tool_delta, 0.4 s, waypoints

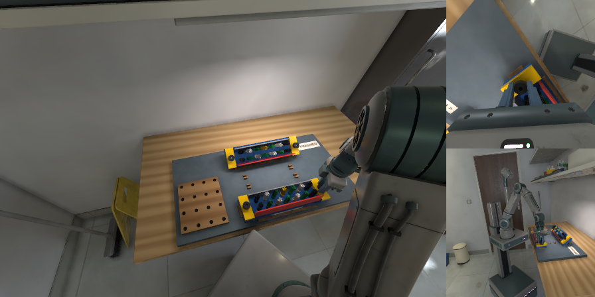R 386 596 302, 0 100 0, -33 0 -94, 26. Base. Head 40 50. Camera 669, 0 77 64, 100 0 0

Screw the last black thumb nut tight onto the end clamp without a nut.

R500499499501500607474 B500500500
